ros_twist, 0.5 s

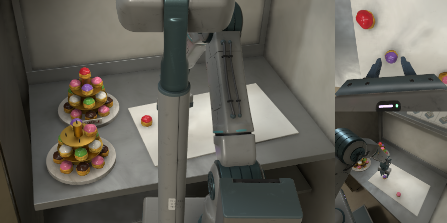R 534 134 52, 0 0 -100, 50 -87 0, 52. Camera -719 163 1068, 79 0 -61, 0 -100 1

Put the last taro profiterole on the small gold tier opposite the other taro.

twist: {linear: {x: 0.001, y: 0.001, z: -0.044}, angular: {x: 0.00, y: 0.00, z: 0.00}}
gripper: {position: 0.052}
